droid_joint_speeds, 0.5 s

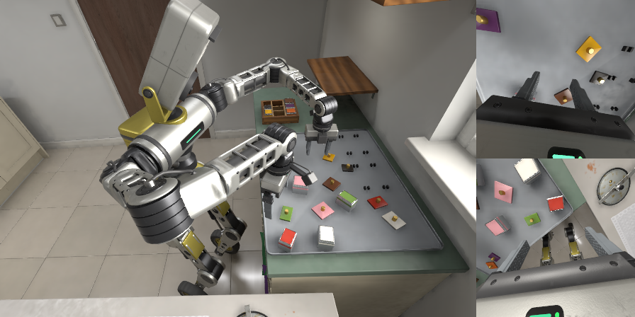R joints 118 22 -105 100 -65 82 -106, 401 -44 208, 0 0 -100, 0 -100 0, 110. L joints 99 63 -105 101 93 -83 149, 438 323 93, 0 0 -100, 93 37 0, 60. Torso joints 413. Base. Camera 537 -451 753, -38 63 -67, 89 45 -8

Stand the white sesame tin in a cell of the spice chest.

[0.01, 0.00, 0.00, 0.00, 0.01, 0.01, 0.00, 0.00, -0.06, -0.75, 0.04, -0.45, 0.10, 0.04, 0.20, 0.45, -0.003, 0.000, 0.000, 0.000]
